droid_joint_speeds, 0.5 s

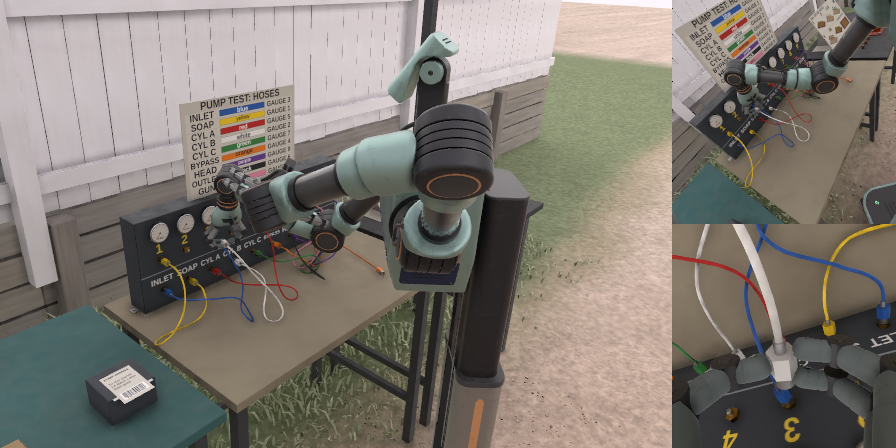R joints 30 17 92 5 -113 -37, 565 -386 204, 14 -20 -97, 85 53 2, 13, tips 0 -17 129, 12 14 130, -12 13 131. L joints 2 137 135 36 50 133, 348 96 555, 4 -94 -34, -91 11 -40, 126, tips 0 102 126, 12 -103 129, -12 -103 129. Torso joints 828. Base. Camera 230 1133 981, 0 -91 -42, -100 -2 3

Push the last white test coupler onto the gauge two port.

[-0.01, 0.02, 0.02, 0.02, 0.00, 0.01, 1.00, 0.000, 0.000, 0.000, 0.000, 0.000, 0.000, 0.000, 0.000, 0.000, 0.02, 0.01, 0.02, 0.02, -0.01, -0.01, 0.00, 0.000, 0.000, 0.000, 0.000, 0.000, 0.000, 0.000, 0.000, 0.000, 0.000, 0.001, 0.000, 0.000]
